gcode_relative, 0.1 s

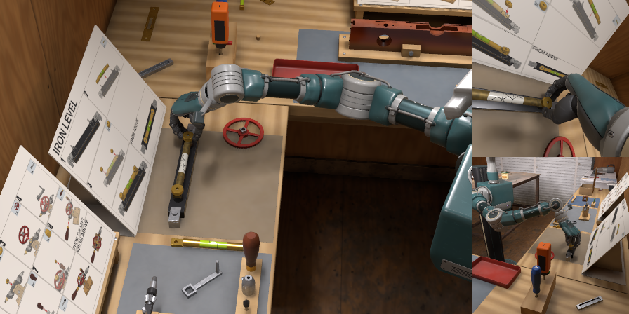R 745 -28 60, 0 -1 -100, 100 -2 0, 20, tips 15 29 125, 24 65 125, 6 63 125, -10 40 64, -21 39 58. Base. Camera 29 1102 1426, 31 -60 -74, -89 -45 -1

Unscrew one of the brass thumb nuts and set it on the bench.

G91 G1 X1.1 Y0.1 Z-0.4 A-0.2 B0.1 C10.0 S4.4
M100 (ring) 0.0 0.0 -1.3
M100 (little) 0.8 0.0 -1.2
